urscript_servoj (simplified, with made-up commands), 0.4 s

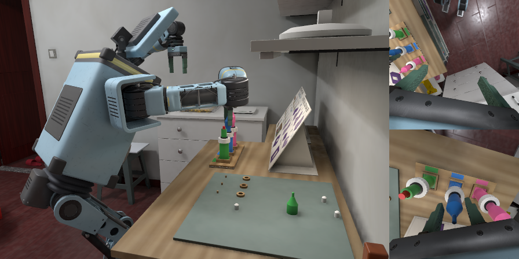R joints 125 35 -87 92 94 -96 84, 552 -183 171, -1 -1 -100, 45 89 -1, 46. L joints 146 24 -76 84 113 -115 68, 484 120 403, 0 0 -100, 0 100 0, 110. Torso joints 356. Base. Camera -384 -1179 476, 58 78 -24, 80 -60 -3
right: servoj([2.1755, 0.6185, -1.5175, 1.6051, 1.6328, -1.6717, 1.4600])
right: rq_move(149)
left: servoj([2.5509, 0.4222, -1.3313, 1.4634, 1.9676, -2.0098, 1.1836])
left: rq_move(0)
set_torso([0.356])
set_base([0.000, 0.000, 0.0000])

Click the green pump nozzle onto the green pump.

right: servoj([2.2926, 0.6905, -1.4995, 1.6422, 1.7293, -1.7531, 1.4391])
right: rq_move(142)
left: servoj([2.5546, 0.4195, -1.3304, 1.4591, 1.9683, -2.0124, 1.1833])
set_torso([0.355])
set_base([0.000, 0.000, -0.0005])
